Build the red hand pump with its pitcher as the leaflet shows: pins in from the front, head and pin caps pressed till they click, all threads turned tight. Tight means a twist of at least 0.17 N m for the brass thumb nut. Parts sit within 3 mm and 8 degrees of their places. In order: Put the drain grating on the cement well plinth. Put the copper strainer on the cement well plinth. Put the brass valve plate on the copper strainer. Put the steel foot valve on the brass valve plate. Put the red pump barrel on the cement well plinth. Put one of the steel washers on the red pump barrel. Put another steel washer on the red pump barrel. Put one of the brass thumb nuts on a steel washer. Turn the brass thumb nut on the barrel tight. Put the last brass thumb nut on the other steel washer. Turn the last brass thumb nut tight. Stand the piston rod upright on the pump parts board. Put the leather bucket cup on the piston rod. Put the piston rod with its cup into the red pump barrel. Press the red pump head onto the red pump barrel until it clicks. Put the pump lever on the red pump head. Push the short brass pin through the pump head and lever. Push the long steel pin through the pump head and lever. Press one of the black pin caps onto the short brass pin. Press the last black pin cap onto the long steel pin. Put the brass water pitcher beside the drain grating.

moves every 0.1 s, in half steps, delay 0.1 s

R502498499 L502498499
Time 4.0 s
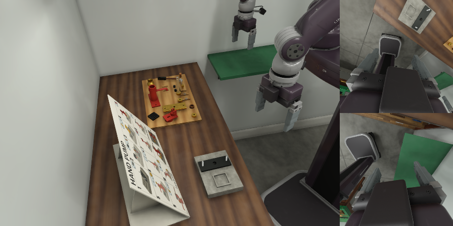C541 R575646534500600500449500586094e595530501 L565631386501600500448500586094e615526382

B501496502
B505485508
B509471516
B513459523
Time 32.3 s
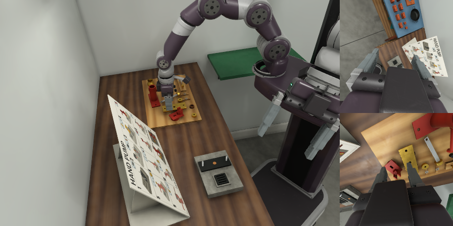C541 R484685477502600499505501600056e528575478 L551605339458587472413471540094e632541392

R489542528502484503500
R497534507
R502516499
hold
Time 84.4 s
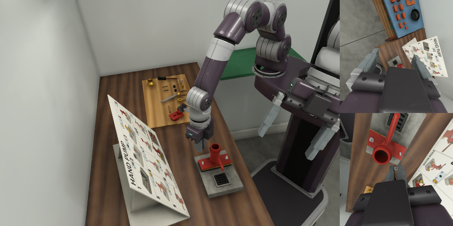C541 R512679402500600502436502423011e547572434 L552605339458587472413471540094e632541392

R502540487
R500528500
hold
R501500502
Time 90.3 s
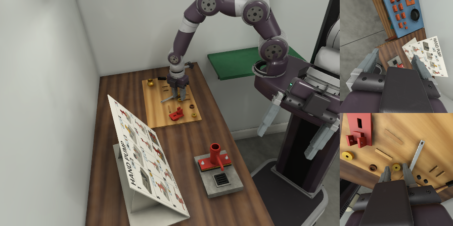C541 R495694501501600500420500560036e530577491 L551605339458587472413471540094e632541392

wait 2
R504504500
R504512500
R504520500
R502522499
R502514499
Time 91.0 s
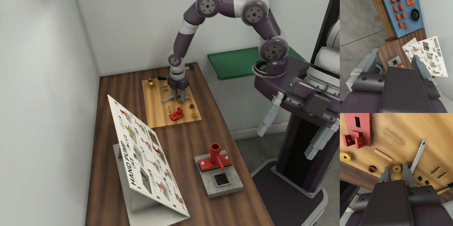C541 R496697501501600500420500560036e529579491 L551605339458587472413471540094e632541392

hold
hold
R503498501498500501464
hold
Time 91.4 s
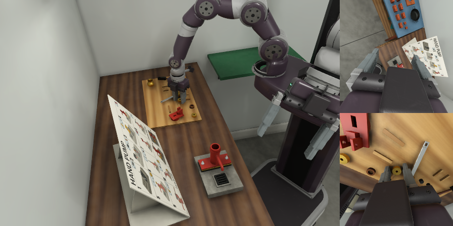C541 R496699501501600500420500560036e529581492 L551605339458587472413471540094e632541392

hold
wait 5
R503498498
hold
hold
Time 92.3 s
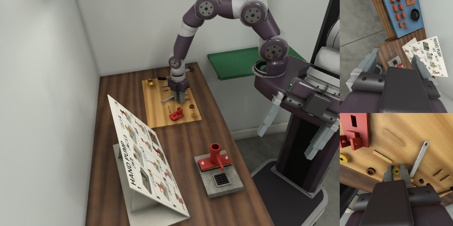C541 R496699501500600499420501560023e529581492 L551605339458587472413471540094e632541392

hold
R502474499
R506452494
R516450472501504497500
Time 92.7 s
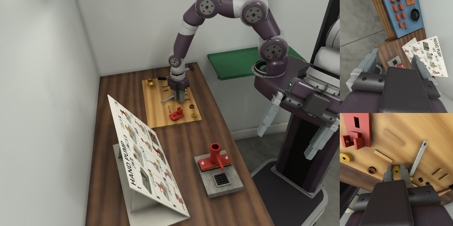C541 R496698501500600500420500560023e529579492 L551606339458587472413471540094e632541392

R526460442500508496500
R539470414499512494500
R548480394499516494500
R552482388500518493500
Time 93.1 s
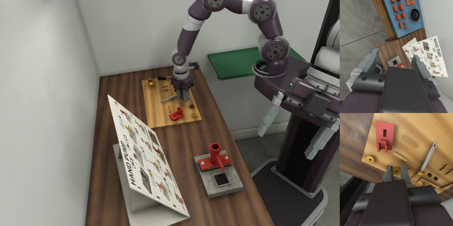C541 R502689487503600500425502566023e534571484 L551605339458587472413471540094e632541392

R549480387501516495500
R549480387501516497500
R548482385502516499500
R548484385502516499500
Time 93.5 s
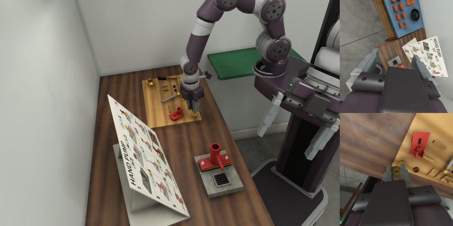C541 R511685466505600502432502573023e540566469 L551605339458587472413471540094e632541392

R548484385500516500500
R552486388500516500500
R557486389500516500500
R557486389500516500500
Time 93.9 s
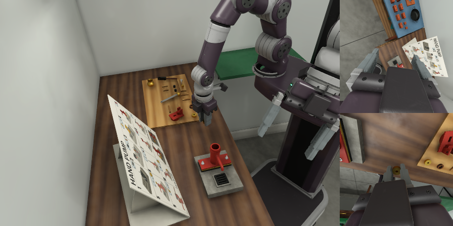C541 R521682442505600504441499581023e547563454 L551605339458587472413471540094e632541392

R557486389499516503500
R548484385496516505500
R538484384493516504500
R527494397492516502500
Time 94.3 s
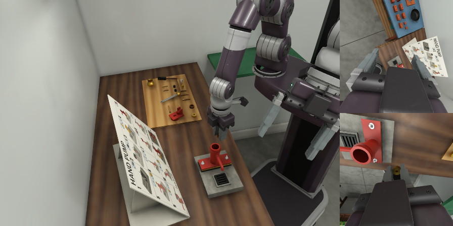C541 R533679415502600504453497588023e556563442 L552605339458587472413471540094e632541392

R518508417490514503500
R509528453
R502538485
R500528500498500501500
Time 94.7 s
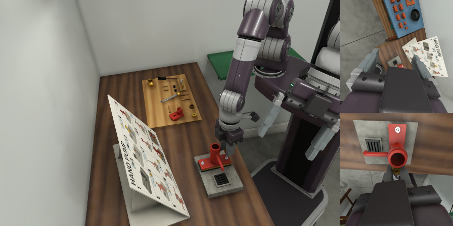C541 R536682401500600500459500591023e559566433 L552606338458587472413471540094e632541392

hold
hold
hold
hold
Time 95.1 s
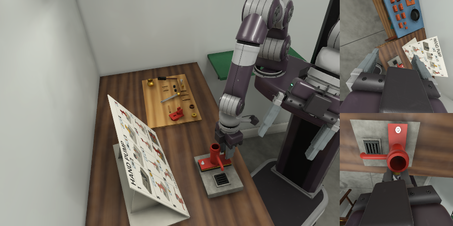C541 R536685401500600500459500591023e558569432 L552605339458587472413471540094e632541392

hold
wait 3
R500504500
R500510500
R500512500
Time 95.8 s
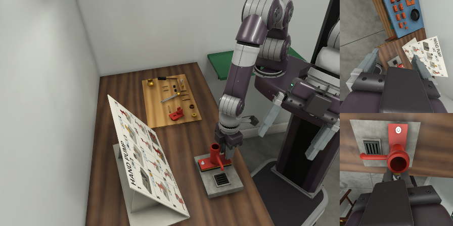C541 R536686401500600500459500591023e558569431 L552605339458587472413471540094e632541392

R501510502
R501512502
R501516502
hold
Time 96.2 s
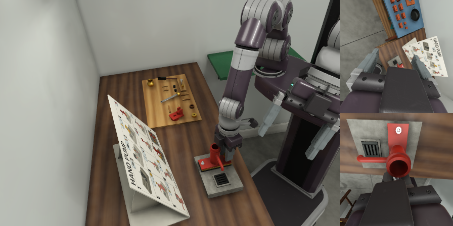C541 R535689401500600500459500591023e557571430 L552605339458586472413471540094e632541392

hold
R500502500500500500510
R500502500500500500506
hold
hold
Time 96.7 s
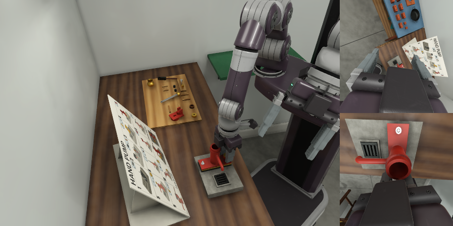C541 R535689401500600500459500591029e557572430 L552606339458587472413471540094e632541392

R505496504
R513496506
R520496509500492500500
R513498511500454500500
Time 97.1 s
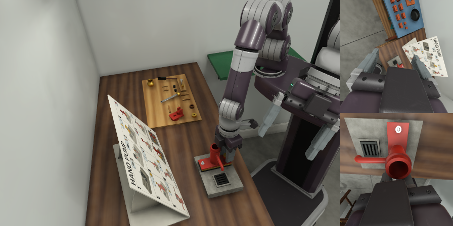C541 R536689401500600500459500591029e557572430 L552605339458587472413471540094e632541392

R502498508500412500500
R495498508500392500500
R494498506500396500471
R498498504500434500500
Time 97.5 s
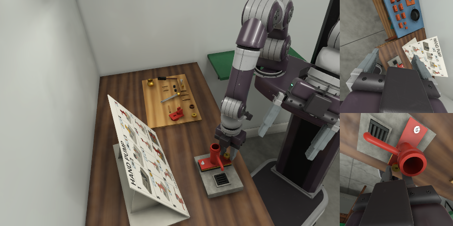C541 R537689403500600500418500557029e558571431 L552605338458587472413471540094e632541392

hold
R501498502
R501498502500506500500
R504498500500544500500
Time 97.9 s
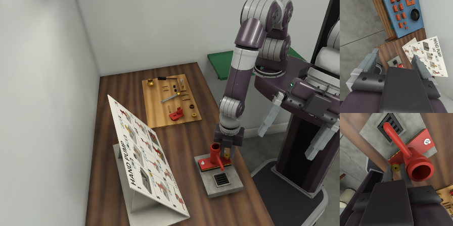C541 R537689403500600500405500532024e557571431 L551606339458587472413471540094e632541392

R508498498500588500500
R507498496500608500500
R506498494500612500500
R505498492500614500500
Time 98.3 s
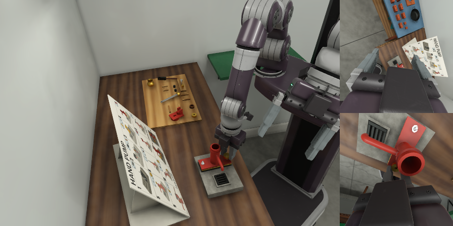C541 R538689402500600500434500576024e558571430 L551605339458587472413471540094e632541392

R503498493500612500500
R502498492500612500500
R500498493498612501500
R499498494498612501500
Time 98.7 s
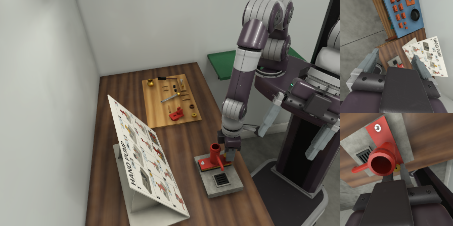C541 R538689401500600501513499599024e558571429 L552605339458587472413471540094e632541392

R499498494498604501510
R498498497498566501505
R500498500498524501500
R501500502500504500500
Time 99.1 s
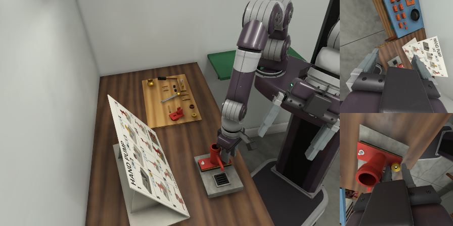C541 R538689399500600500573500568029e558572429 L551605339458587472413471540094e632541392

R503500501500492500500
R504498502500452500500
R504498507500412500500
R503498510500392500500
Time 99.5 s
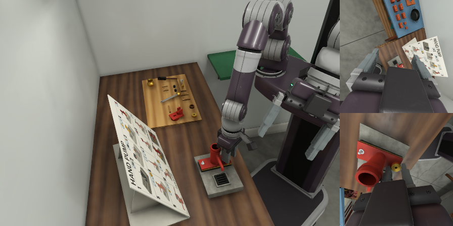C541 R538689399500600500564500577029e558572429 L551606338458587472413471540094e632541392

R503498510500388500500
R501498509500386500500
R501500509500388500500
R499500510500388500500
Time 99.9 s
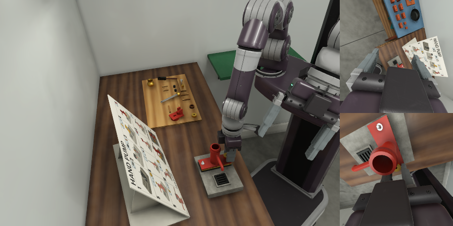C541 R538689401500600500488500599029e558571430 L552605339458587472413471540094e632541392

R496498509500388500500
R495498508500388500500
R494498506500394500471
R497498502501434502500
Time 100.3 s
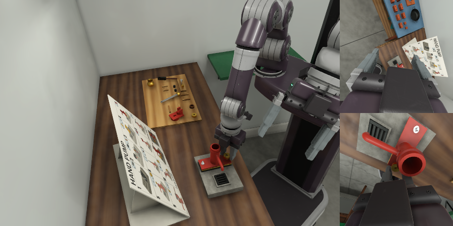C541 R537689403500600500418500558029e557571431 L552605339458587472413471540094e632541392

R498498501501476502500
hold
R502498499500508500500
R503498498500548500500
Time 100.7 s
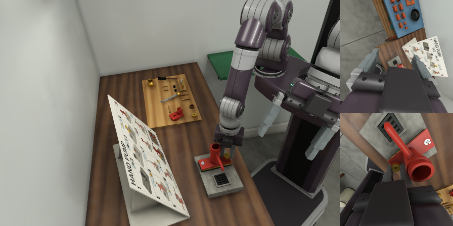C541 R537689403500600500405500531023e557571431 L552605339458587472413471540094e632541392

R507498496500588500500
R507498496500608500500
R506498494500614500500
R505498492500614500500
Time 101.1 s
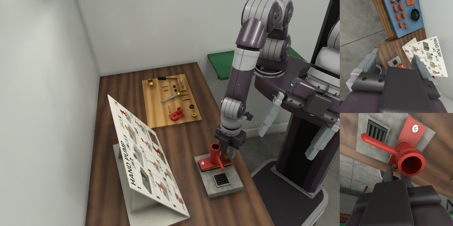C541 R538689403500600500427500568023e558571430 L552605339458587472413471540094e632541392

R502498492498612501500
R502498492498612501500
R500498493498612501500
R498498492498612501500
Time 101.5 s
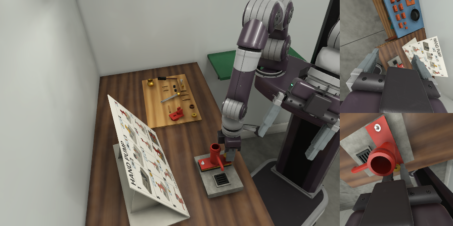C541 R538689401500600500512500599023e558571429 L552605339458587472413471540094e632541392

R497498495498606501510
R498498497498566501506
R500498500500524500500
hold
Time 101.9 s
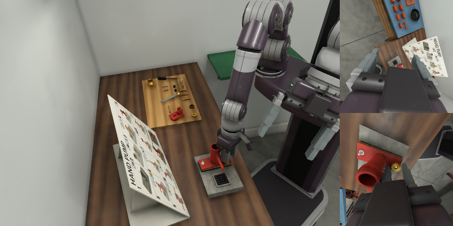C541 R538689399500600500573500568029e558572429 L552605339458587472413471540094e632541392

R501500502500492500500
R503500505500452500500
R506498506500410500500
R505498509498392501500
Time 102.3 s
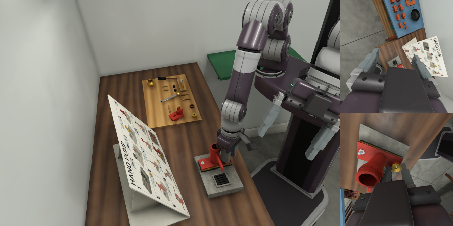C541 R538689399500600500570500571029e558572429 L552606338458587472413471540094e632541392

R503498510500388500500
R502498511500388500500
R499498510500388500500
R498500508500388500500
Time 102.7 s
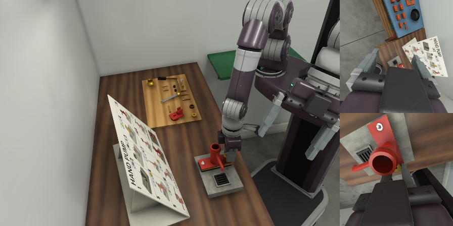C541 R538689401500600500488500599029e558571430 L552605339458587472413471540094e632541392

R497500507500386500500
R495498508500386500500
R495498508501396502471
R498498504501434502500
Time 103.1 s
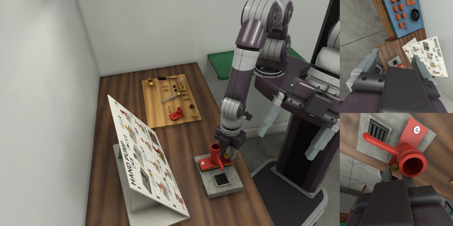C541 R538689402500600500424500565029e557571431 L552606338458587472413471540094e632541392

hold
R501498502500496500500
hold
hold
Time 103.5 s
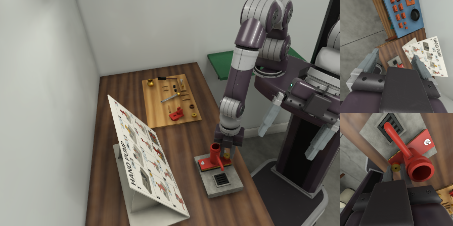C541 R537689403500600500405500531024e557571431 L551606339458587472413471540094e632541392

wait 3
R499498503
hold
hold
R504498502500548500500
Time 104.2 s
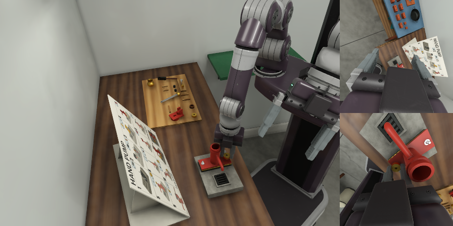C541 R537689403500600500405500531024e557571431 L552605338458587472413471540094e632541392

R506500499500594500500
R506498499500612500500
R505498497500612500500
R504498495500612500500
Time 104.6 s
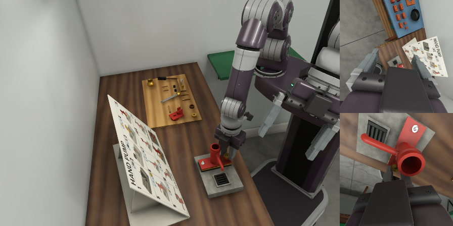C541 R538689402500600500435500576024e558571430 L552606338458587472413471540094e632541392

R503500493500614500500
R501500495500614500500
R499500494498612501500
R497498495498612501500
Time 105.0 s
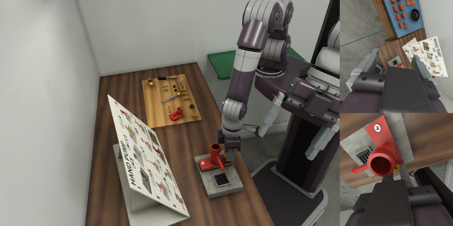C541 R538689401500600500513500599024e558571429 L552605339458587472413471540094e632541392

R497498495500604500510
R499498498500566500505
R500498500498524501500
R501500502
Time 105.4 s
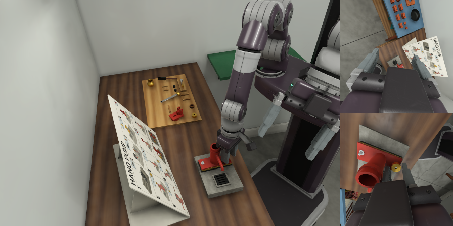C541 R537689400500600501573499568029e558572429 L551606338458587472413471540094e632541392

R501500502500492500500
R503498505500452500500
R504498507500412500500
R505498509500392500500
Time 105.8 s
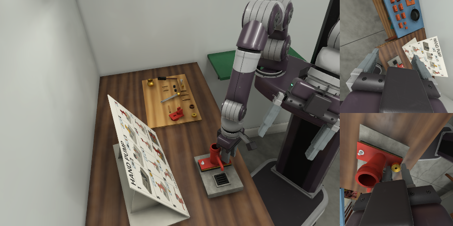C541 R538689400500600500564500577029e558572429 L552606338458587472413471540094e632541392

R502498508500388500500
R501498509500386500500
R499498510500386500500
R499498510500388500500
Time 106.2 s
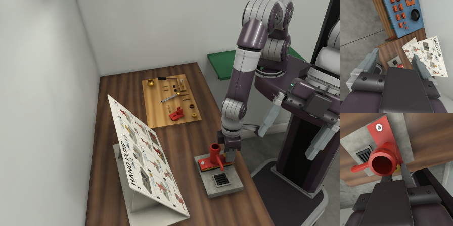C541 R538689401500600500488500599029e558571430 L552605339458587472413471540094e632541392

R498500508500388500500
R495500508500388500500
R494498506500396500471
R497498502500434500500
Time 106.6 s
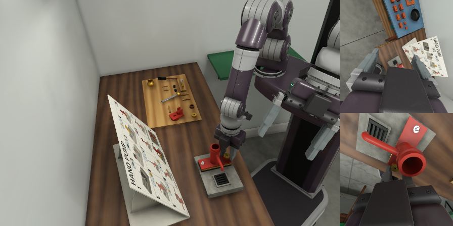C541 R537689403500600500418500557029e557571431 L552605339458587472413471540094e632541392

R498498501501476502500
hold
R501498502500508500500
R504498500500546500500
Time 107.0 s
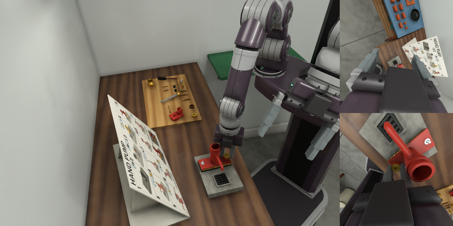C541 R537689403500600500405500531023e557571431 L552605339458587472413471540094e632541392

R506498499500588500500
R507498496500608500500
R506498494500612500500
R503498493498614501500
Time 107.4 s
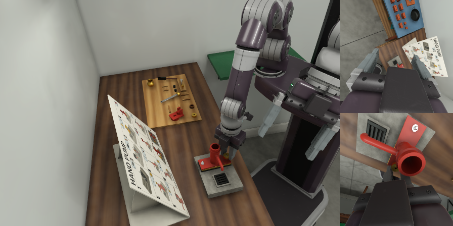C541 R538689403500600500427500568023e558571430 L552606338458587472413471540094e632541392

R503498493498614501500
R500498493498612501500
R499498494498612501500
R497498495498612501500
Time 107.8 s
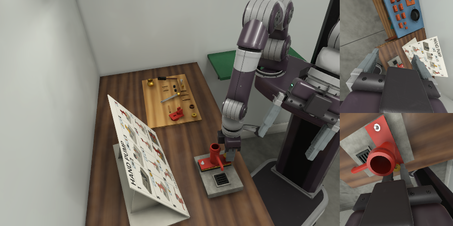C541 R538689401500600501513499599023e558571429 L552606338458587472413471540094e632541392

R497498495498604501510
R496498498498566501506
R501498502498516501500
R503500505500458500500
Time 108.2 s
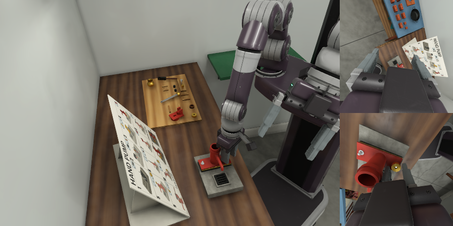C541 R537689399500600500573500568029e558572429 L552605338458587472413471540094e632541392

R506500506500412500500
R505498509500390500500
R503498510500386500500
R501498509500388500500
